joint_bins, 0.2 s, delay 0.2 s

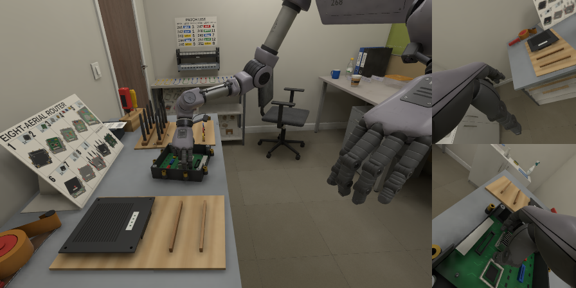R joints 13 16 70 51 -67 -71, 488 -304 893, 3 1 -100, 55 83 2, 56, tips 15 14 124, 23 79 125, 5 90 125, -11 41 61, -27 39 54. L joints 9 12 127 20 -98 -3, 470 280 1173, 0 0 -100, -97 26 0, 96, tips 15 12 123, 26 -105 124, 5 -106 125, -16 -106 122, -40 -102 103. Torso joints 678. Base. Camera 796 379 1366, -47 -74 -47, -83 55 -3

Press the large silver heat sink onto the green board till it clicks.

125 129 137 127 124 133 163 128 128 128 128 128 128 128 127 128 128 128 128 128 128 129 128 128 128 128 128 128 255 128 128 128 128 128 128 128 128 128 128 128 128 128 128 128 128 128 128 128
